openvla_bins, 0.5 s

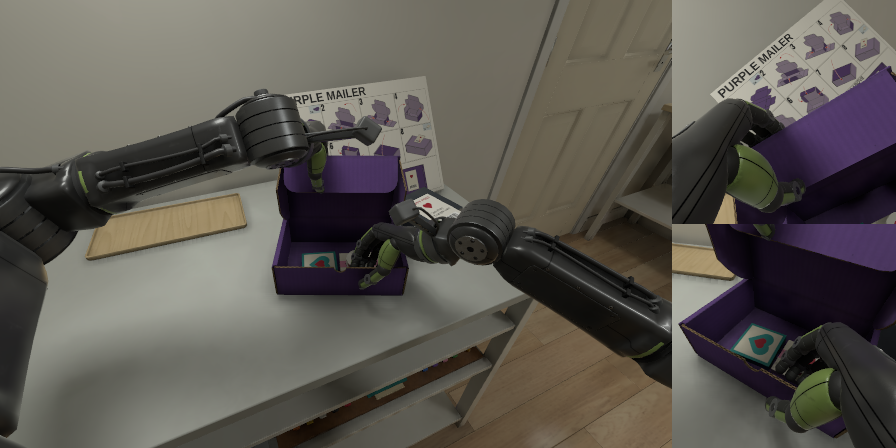R 44 85 553, -53 73 43, -21 -60 77, 27, tips 15 26 124, 20 68 125, 4 67 125, -13 67 122, -27 67 109. L -28 -89 558, 12 51 85, -1 86 -51, 41, tips 15 -19 125, 21 -75 125, 4 -75 125, -12 -76 122, -28 -80 109. Base. Head 13 37. Camera 462, 0 -79 -61

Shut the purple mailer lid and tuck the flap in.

146 110 99 155 145 123 71 128 128 128 128 128 128 128 128 128 128 128 128 128 129 128 128 130 127 128 128 128 33 125 141 134 128 127 129 128 131 129 128 128 128 128 129 128 128 128 128 128 128
